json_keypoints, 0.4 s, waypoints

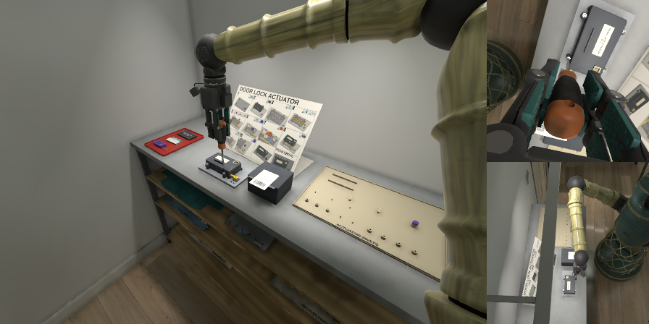R 753 -44 205, 1 -1 -100, 70 -72 1, 31. Base. Camera 138 -16 490, 82 -14 -55, -17 -98 0
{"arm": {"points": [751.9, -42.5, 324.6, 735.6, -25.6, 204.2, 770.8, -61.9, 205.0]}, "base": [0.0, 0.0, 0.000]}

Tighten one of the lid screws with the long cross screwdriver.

{"arm": {"points": [749.7, -44.4, 323.7, 740.5, -45.8, 203.6, 760.7, -43.6, 203.8]}}
